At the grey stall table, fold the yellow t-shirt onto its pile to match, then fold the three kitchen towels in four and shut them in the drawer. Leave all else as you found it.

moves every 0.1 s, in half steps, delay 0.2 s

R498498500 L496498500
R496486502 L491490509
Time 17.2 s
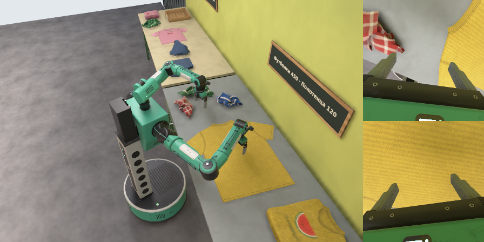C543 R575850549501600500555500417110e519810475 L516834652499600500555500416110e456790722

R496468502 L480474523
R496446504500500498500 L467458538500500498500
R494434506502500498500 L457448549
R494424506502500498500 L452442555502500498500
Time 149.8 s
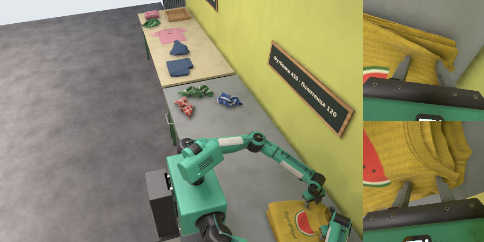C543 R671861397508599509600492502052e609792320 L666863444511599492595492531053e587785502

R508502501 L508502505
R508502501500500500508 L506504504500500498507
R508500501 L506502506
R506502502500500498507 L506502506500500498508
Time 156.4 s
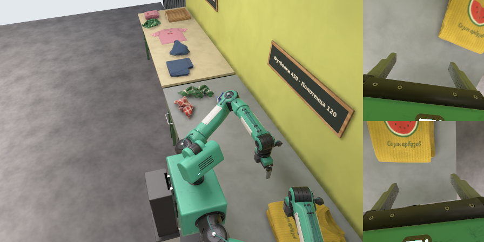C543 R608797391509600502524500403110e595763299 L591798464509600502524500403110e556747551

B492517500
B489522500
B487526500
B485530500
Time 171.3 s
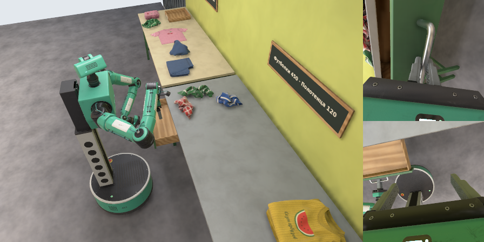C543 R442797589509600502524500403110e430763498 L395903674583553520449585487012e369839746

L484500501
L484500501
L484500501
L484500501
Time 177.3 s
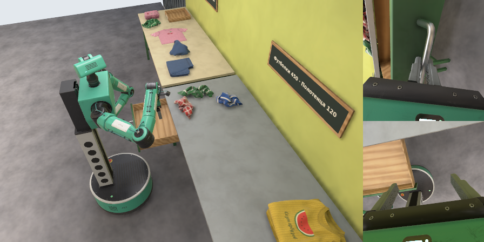C543 R442797589509600502524500403110e430763498 L362903666582553522449585487012e351855738

hold
hold
L490496499e476504506
L470482494e437512512
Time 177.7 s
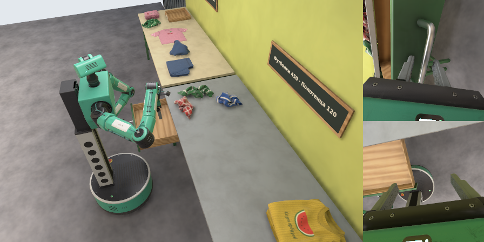C543 R442797589509600502524500403110e430763498 L362902665582553522449585487039e352855737

L451470489e413516512
L445464486e410514506
L453468487500500498500e428510501
L474482494e460506501
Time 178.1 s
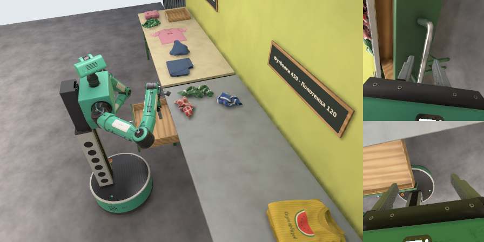C543 R442797589509600502524500403110e430763498 L357899664582553522448585487039e342857739

hold
L500500500
hold
hold
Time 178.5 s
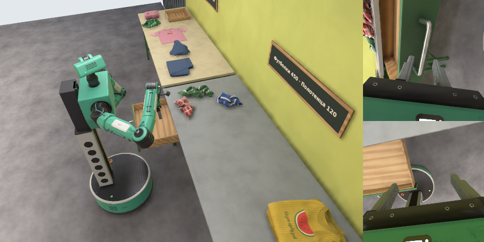C543 R442797589509600502524500403110e430763498 L351895663582553522449585487039e332859739

hold
L496500498
hold
hold
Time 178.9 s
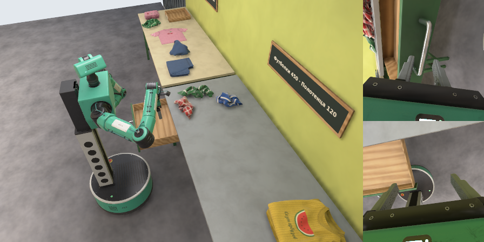C543 R442797589509600502524500403110e430763498 L351895663582553522449585487039e332859739

hold
R498496500 L500496500
R498486500e500488500 L500488500e500486502
R498472500e500474500 L498474500e500470502
R496458500e500460502 L496458500e500456502
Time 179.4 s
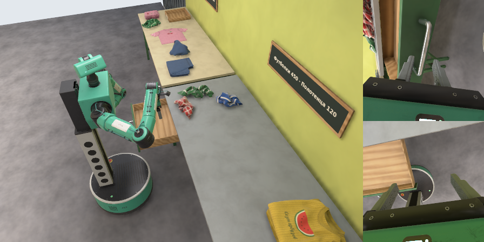C543 R442797589509600502524500403110e430763498 L351895662582553522449585487039e332859739

R496448500e500452502 L498448500e500454502
R498442500e500450502 L498444500e500454502
R498446500e502454502 L498448500e500454502
R498452502e502456502 L498452500e500454502
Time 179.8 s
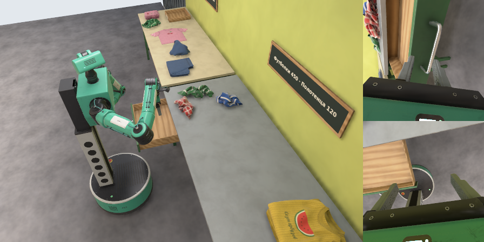C543 R442788589509600502524500403110e430755498 L351886662582553522449585487039e332852739

R496454502e502456502 L500454500e502454502
R496456500e500456500 L498456502e502454502
R496454500e500456500 L498456502e502454502
R498456500e500458500 L498458500e500456502
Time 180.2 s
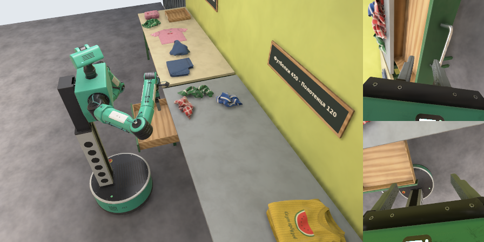C543 R442778589509600502524500403110e430746498 L351876662582553522449585487039e332842739

R498464500e500460500 L498466500e500456500
R498480500e500474498 L498480500e502468500
hold
hold
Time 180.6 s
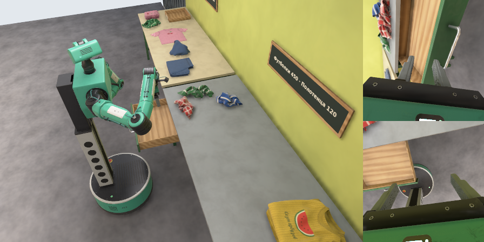C543 R442770589509600502524500403110e430737498 L351868663582553522449585487039e332833739

hold
hold
L500498502
L513498517498500504500e490482527
L528500534499502508500e477462552
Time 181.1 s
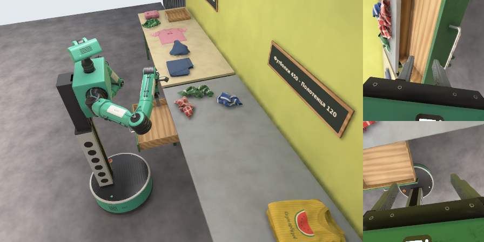C543 R443770589509600502524500403110e430735498 L351868663582553522449585487039e332831739

L542500551497502510500e469444570
L550500559497504512500e463432577
L559500568495504514500e471420580
L563502574495504516497
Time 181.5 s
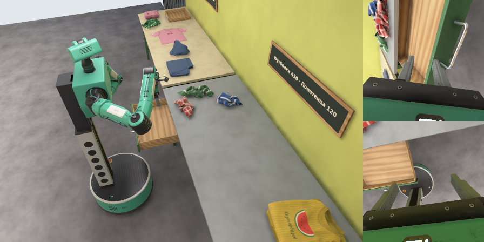C543 R442770589509600502524500403110e430735498 L356868668579557521445582486039e328825748

L563500576495504518497
L561498576495504518500
L557496578495504518500
L552494583495506518500
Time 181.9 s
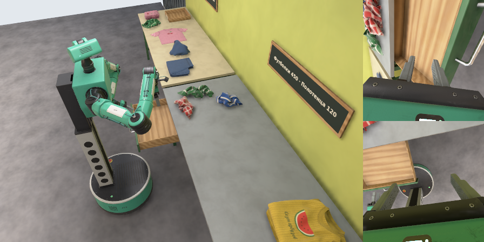C543 R442770589509600502524500403110e430735498 L369869683573567517435574485036e326808763

L542490587498510522500
L534486590498512528500
L526482590496512530500
L522478591496512530500
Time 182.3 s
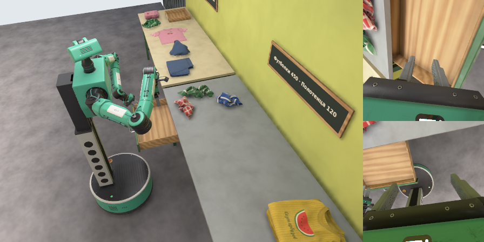C543 R442770589509600502524500403110e430735498 L381868700563577512424564487036e323787775

L518478593498512528500
L516478595498512528500
L512474593496512530500
L512470593496514530500
